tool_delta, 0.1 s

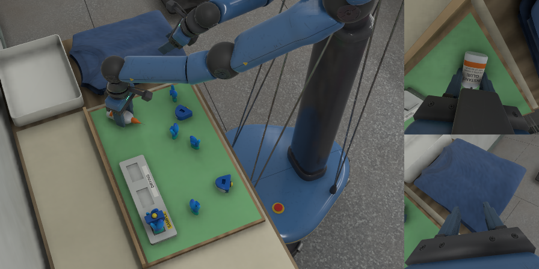R -122 1302 1276, -59 77 25, 37 -1 93, 52. L -250 1374 1030, 0 100 1, 43 -1 90, 41. Base. Camera 1403, -1 82 57, 100 1 0

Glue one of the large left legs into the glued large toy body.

R489485491506500493500 L499500487501506500495 B500500500
